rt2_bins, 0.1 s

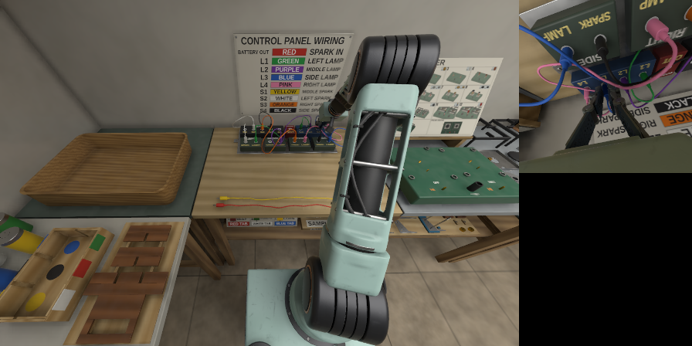R 730 -169 69, 59 -1 -81, 1 100 0, 12. Base. Camera -4 135 565, 65 0 -76, -1 -100 0

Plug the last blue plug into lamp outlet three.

0 128 128 124 128 129 128 255 128 128 128
